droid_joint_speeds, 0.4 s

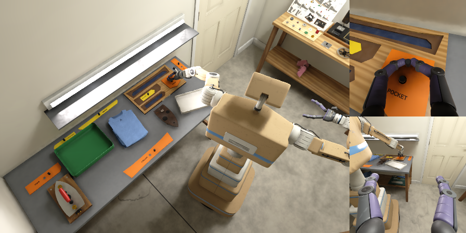R joints 36 72 -28 94 -58 59 132, 368 -282 332, 9 98 -17, 99 -10 -4, 126, tips 0 -74 146, 0 74 147. L joints 59 10 101 56 26 8 37, 323 755 42, -9 77 -63, 99 10 -1, 7, tips 0 13 145, 0 -11 146. Torso joints 540. Base. Camera -822 -1 1684, 44 27 -86, 52 -86 0

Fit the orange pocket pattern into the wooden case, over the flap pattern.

[0.00, 0.00, 0.00, 0.00, 0.00, 0.00, 0.00, 0.00, 0.000, 0.000, 0.000, 0.000, 0.000, 0.000, -0.04, 0.03, 0.02, -0.09, -0.03, 0.05, 0.04, 1.00, 0.000, 0.000, 0.000, 0.000, 0.000, 0.000, 0.000, 0.000, 0.000, 0.000]
